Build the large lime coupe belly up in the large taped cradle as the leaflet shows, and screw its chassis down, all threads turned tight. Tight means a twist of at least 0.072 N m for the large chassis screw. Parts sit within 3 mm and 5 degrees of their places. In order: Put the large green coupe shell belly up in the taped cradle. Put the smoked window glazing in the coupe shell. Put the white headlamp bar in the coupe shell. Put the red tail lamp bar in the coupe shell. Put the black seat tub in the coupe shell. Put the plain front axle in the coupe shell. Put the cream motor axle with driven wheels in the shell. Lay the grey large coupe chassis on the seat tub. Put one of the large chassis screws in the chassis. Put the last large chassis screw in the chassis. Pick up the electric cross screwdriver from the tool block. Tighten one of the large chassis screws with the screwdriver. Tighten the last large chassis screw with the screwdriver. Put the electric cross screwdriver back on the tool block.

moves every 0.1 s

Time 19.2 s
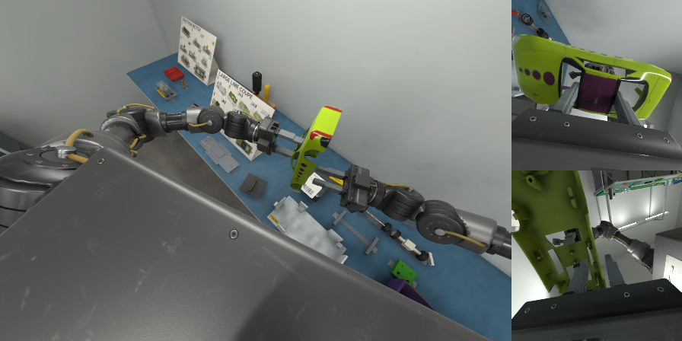C561 R537607307407499536464500407031e642577240 L531605326589500454500400500062e405597342

R479499507
R487499504
L500499499
hold
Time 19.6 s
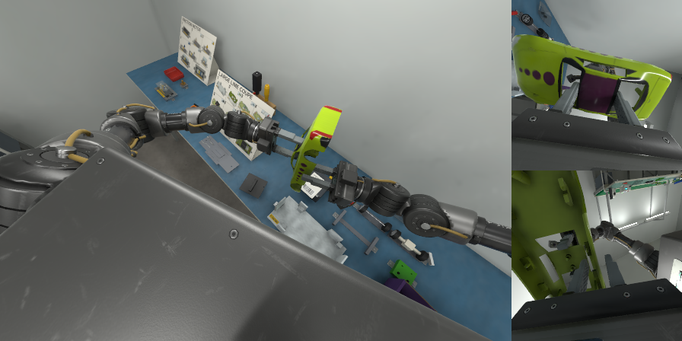C561 R531607309407499537463500407031e639578246 L530606326589500454500400500062e405597341

R501500498500500500469
hold
hold
R499499500
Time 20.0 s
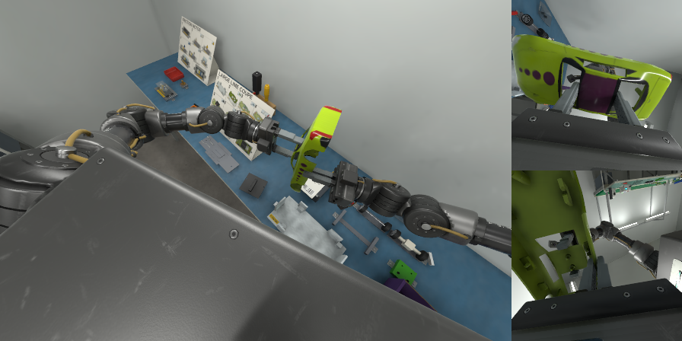C561 R531607309407499536464500407004e639578246 L530606326589500455501400501062e405597342

hold
hold
hold
hold
L500499498501500500518
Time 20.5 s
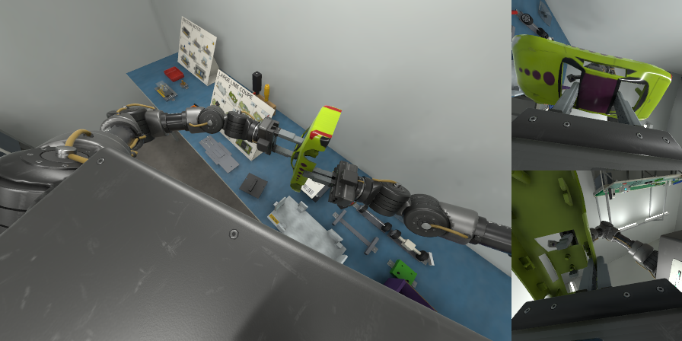C561 R531607309407499536464501407004e639578246 L530606326589500454501400501062e405597342

hold
hold
hold
R505497497 L494501502
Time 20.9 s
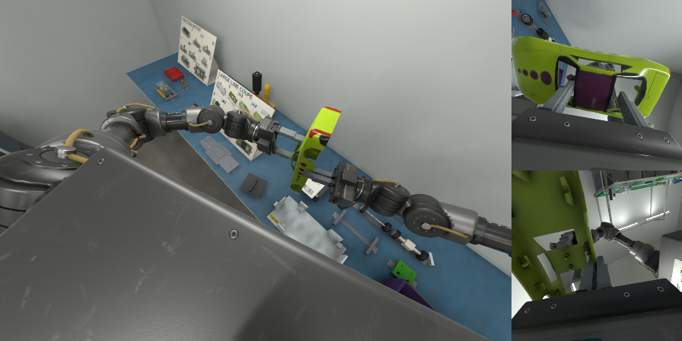C561 R531607309407500537463499407004e639578246 L530605325589500454500400500080e405597342

R515498493502499500500 L485500507
R528500489501493497500 L474500514501497502500
R539503487499482491500 L465501520503492506500
R547506489497472485500e507448512 L461502526504485513500
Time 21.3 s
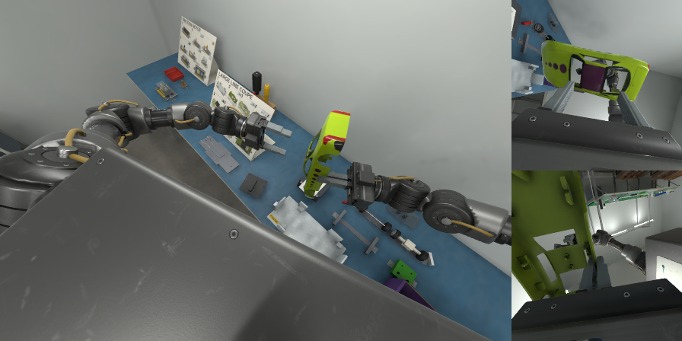C561 R543609304403508521479499402004e643571242 L519606332592507461506400498080e396592340

R551508492497466481500e497442530 L462502532506478519500
R550509495500464480500e484439547 L465502534506474523500
R549511497502463480500e471440558 L468502534504472525500
R546514494505463480500e456442563 L471501531501472525500
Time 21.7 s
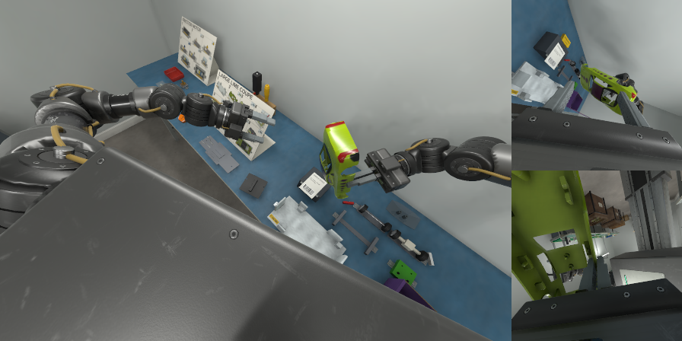C561 R564613302410535472528496404004e638548258 L506607345592538496538408500080e381577336

R542520489507463480500e447452562 L472501529499472525500
R534525483509463481500e439460558 L471500528497472525500
R524530478511463482500e443473548 L470500527494472525500
R515532475514462483500e451485536 L469500525492472524500
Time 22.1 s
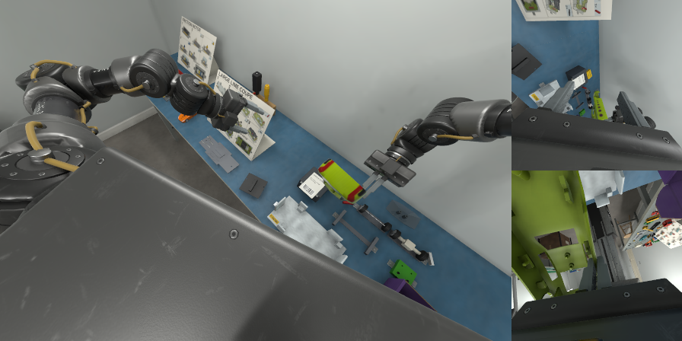C561 R576625295446561442570494428004e616532280 L494607357570567525562426525080e383567340

R508533474516462485500e466495524 L468499522490472524500e541464535
R501531475517462488500e479502515 L467498517487472523500e541453532
R495529476518462491500e491510508 L464497514485471522500e536446523
R488526479519462494500e497518506 L461497509483471521500e527443513
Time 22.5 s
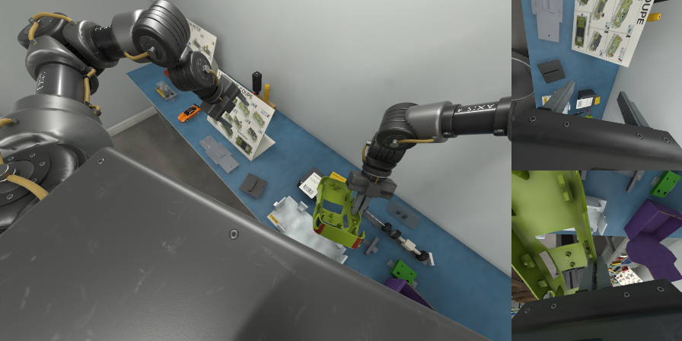C561 R575638285491581442595490471004e606532288 L480606364535588532564453561080e396550351

R480523482520462497500e496521506 L457496504481471519500e519443505
R472520486520462499500e485516511 L454495499479471517500e509448498
R466517489520463502500e473510516 L453496495478472514500e502460493
R461514491519464505500 L457496492479476511500e495471491
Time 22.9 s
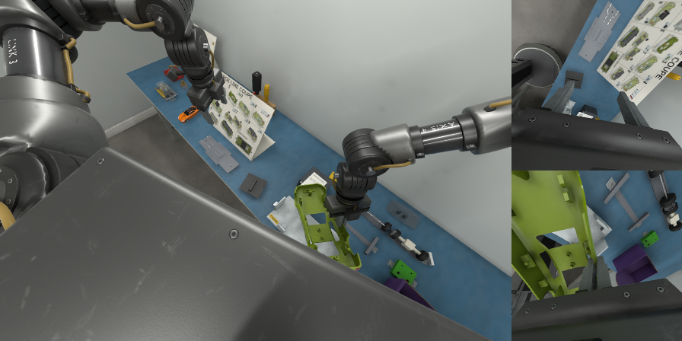C561 R564647280517594472597489520004e599539293 L463604364506599513540485590080e399531351

R455514492519463507500 L464496491483481507500e493481491
R455518492517465509500 L476497492489488504500e493489493
R458524493514468510500e477543510 L488498495
R469527495510475509500e492549502 L497499498498499501500
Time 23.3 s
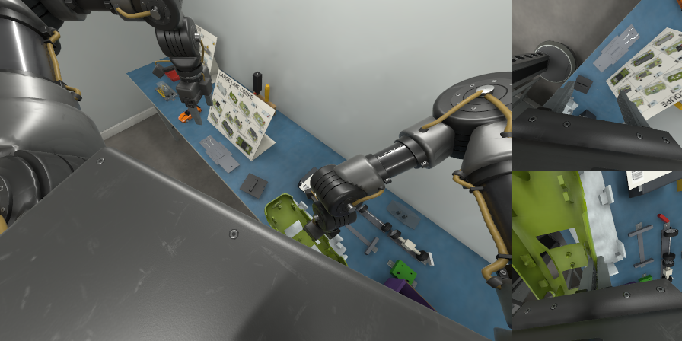C561 R548656278513599503578488561004e584550300 L455604362501600501527499596080e397526348

R484527497505484507500 L502500499499500501500
R496520500502493504500
hold
hold
